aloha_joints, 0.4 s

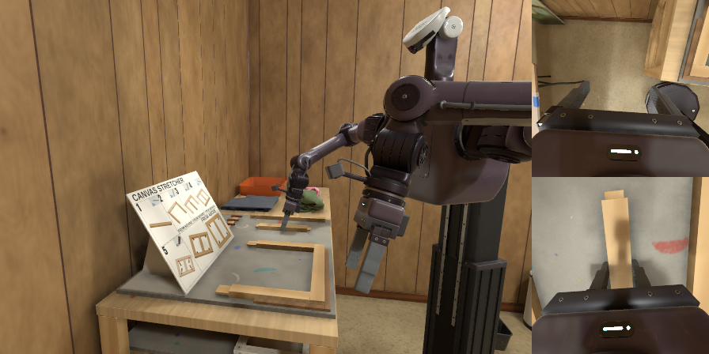R joints 98 105 -124 119 -52 -24 -59, 339 -465 30, 26 -12 -96, -42 -91 0, 39. L joints 109 71 -100 126 -84 -9 -60, 452 290 213, 34 6 -94, -38 -90 -19, 110. Torso joints 791. Base. Camera 703 688 444, -24 -96 -17, -97 24 0
[1.901, 1.241, -1.746, 2.202, -1.462, -0.152, -1.054, 1.00, 1.706, 1.839, -2.164, 2.073, -0.912, -0.415, -1.028, 0.36, 0.791, 0.000, 0.000, 0.000]

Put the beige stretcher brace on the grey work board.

[1.901, 1.241, -1.747, 2.203, -1.461, -0.152, -1.054, 1.00, 1.709, 1.848, -2.139, 2.086, -0.944, -0.411, -1.017, 0.27, 0.791, 0.000, 0.000, 0.000]
